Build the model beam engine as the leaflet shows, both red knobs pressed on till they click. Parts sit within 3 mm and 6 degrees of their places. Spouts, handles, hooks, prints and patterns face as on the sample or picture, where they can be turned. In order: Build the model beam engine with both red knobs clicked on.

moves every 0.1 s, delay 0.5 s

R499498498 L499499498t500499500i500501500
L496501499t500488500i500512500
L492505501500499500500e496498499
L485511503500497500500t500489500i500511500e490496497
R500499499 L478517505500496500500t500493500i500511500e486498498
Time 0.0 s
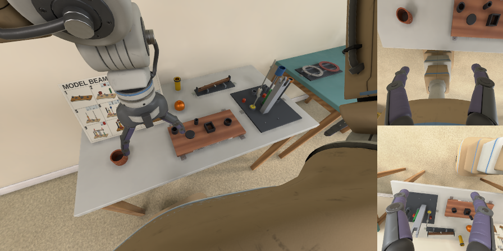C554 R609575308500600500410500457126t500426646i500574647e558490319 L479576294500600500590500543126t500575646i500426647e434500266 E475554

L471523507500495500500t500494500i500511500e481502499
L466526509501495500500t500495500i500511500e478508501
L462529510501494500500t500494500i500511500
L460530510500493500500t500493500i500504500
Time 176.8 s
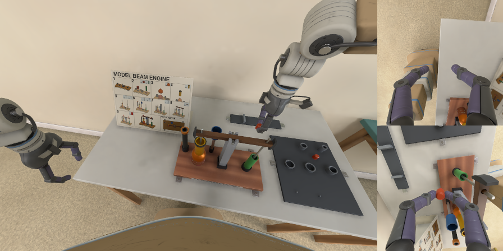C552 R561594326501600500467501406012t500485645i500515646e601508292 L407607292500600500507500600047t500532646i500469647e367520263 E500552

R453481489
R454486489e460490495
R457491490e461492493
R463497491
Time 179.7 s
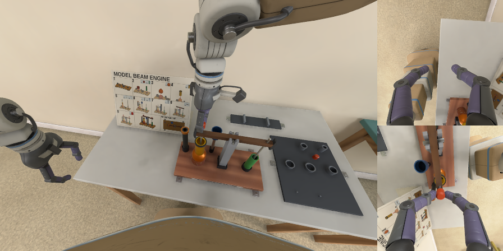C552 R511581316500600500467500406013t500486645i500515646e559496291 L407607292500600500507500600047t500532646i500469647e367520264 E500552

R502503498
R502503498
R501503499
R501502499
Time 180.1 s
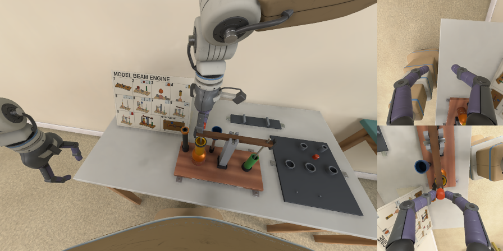C552 R511582316500600501467501406013t500486645i500515646e559496292 L407607292500600500507500600047t500532646i500469647e367520264 E500552

R501501499
hold
hold
R501499498
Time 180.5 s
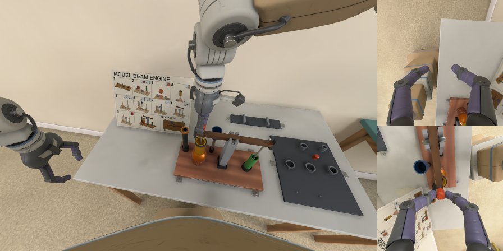C552 R511584316500600501467501406013t500486645i500515646e559497292 L407607292500600500507500600047t500532646i500469647e367520264 E500552

hold
hold
hold
R502501499t500514494i500479491
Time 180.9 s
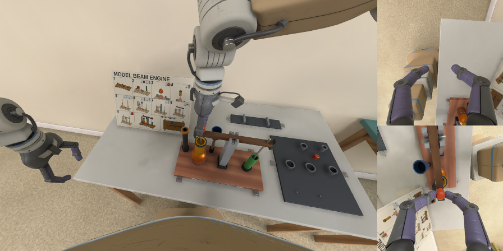C552 R511585316500600501467501406013t500486645i500515646e559498293 L407607292500600500507500600047t500532646i500469647e367520264 E500552

R502502499t500523488i500467482
R501503499t500528484i500460475
R501503498
R501503498i500460475
R502504499
R502505499
R502506499
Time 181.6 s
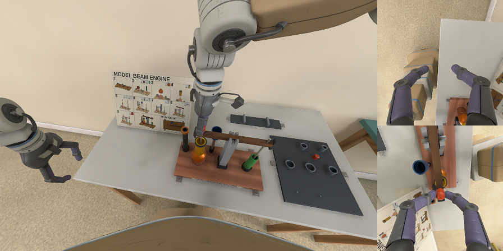C552 R511586316500600501467501406012t500486645i500514646e559498293 L407607292500600500507500600047t500532646i500469647e367520264 E500552

R501507499
R501507499
R502507498
hold
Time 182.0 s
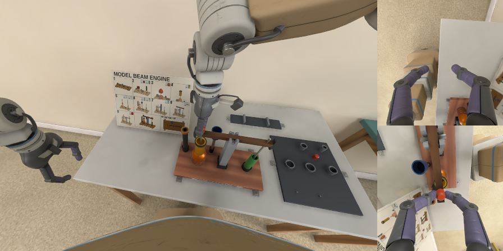C552 R511587317500600501467501406010t500487644i500514646e559499294 L407607292500600500507500600047t500532646i500469647e367520264 E500552

hold
hold
R501502499t500514494i500477490
R501498499t500499500i500499500
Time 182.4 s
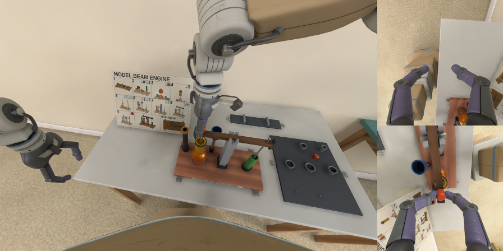C552 R511587317500600501467501406010t500488644i500514645e559499294 L407607293500600500507500600047t500532646i500469647e367520264 E500552

R502498499t500498500i500502500
R502498498t500497500i500504500
R501494498t500495500i500506500
R501489498t500493501i500506501
R501482498
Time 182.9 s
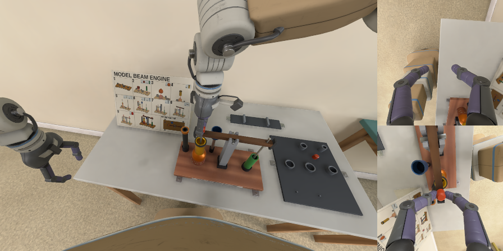C552 R511587317500600501467501406011t500487644i500514646e559499294 L407607293500600500507500600047t500532646i500469647e367520264 E500552

R504478499
R513478501
R525481502
R537489504e527490496
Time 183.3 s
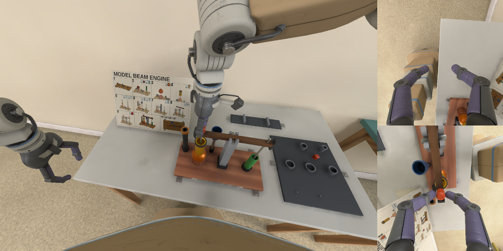C552 R511586316500600501467501406019t500483645i500519646e559499293 L407607292500600500507500600047t500532646i500469647e367520264 E500552

R546496505
R552502505
R552507506
R554511506
